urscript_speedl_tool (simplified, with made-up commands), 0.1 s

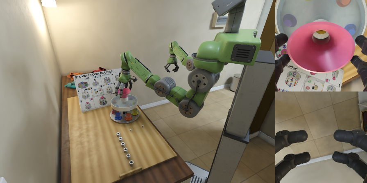R 331 526 1430, 0 100 0, -99 0 -13, 34, tips 19 -25 130, 18 25 130, -18 24 130, -18 -25 130. L -106 501 965, -15 99 8, -49 0 -87, 102, tips 19 59 146, 18 -58 147, -18 -59 146, -18 59 147. Base. Camera 719, -1 46 89, 100 1 0

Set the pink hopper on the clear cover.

right: speedl(in_tool([0.000, 0.000, 0.000, 0.00, 0.00, 0.00]), a=5)
right: rq_move(186)
right: set_thumb([0.000, 0.000, 0.000])
right: set_index([0.000, 0.000, 0.000])
right: set_middle([0.000, 0.000, 0.000])
right: set_ring([0.000, 0.000, 0.000])
left: speedl(in_tool([-0.031, 0.026, -0.171, 0.00, 0.00, 0.00]), a=5)
left: rq_move(47)
left: set_thumb([0.000, 0.000, 0.000])
left: set_index([0.000, 0.000, 0.000])
left: set_middle([0.000, 0.000, 0.000])
left: set_ring([0.000, 0.000, 0.000])
set_base([0.000, 0.000, 0.00])
